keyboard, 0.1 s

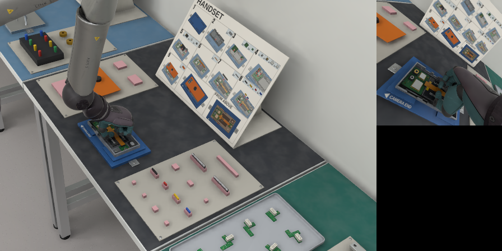R -134 960 1072, -2 100 4, 82 0 57, 1, tips 17 34 107, 18 56 108, 7 43 68, -10 41 61, -22 40 55. Base. Camera 979, 5 64 76, 100 -7 0

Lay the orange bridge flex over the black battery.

> f1 x1
